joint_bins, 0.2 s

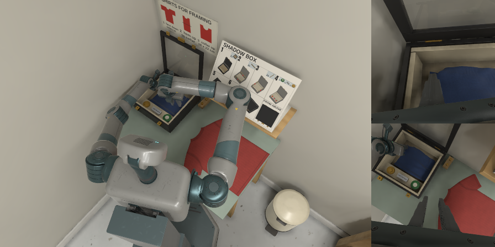R joints 91 8 -84 102 -100 98 -85, 569 65 332, 22 -2 -98, -5 -100 1, 30. L joints 57 21 -55 40 58 -46 -8, 886 277 27, 52 -17 -83, -32 -95 0, 0. Torso joints 823. Base. Camera -203 -288 1565, 46 19 -87, 24 -97 -9

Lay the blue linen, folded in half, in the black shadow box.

128 128 128 128 128 128 128 61 129 126 129 123 129 129 124 0 128 128 128 128
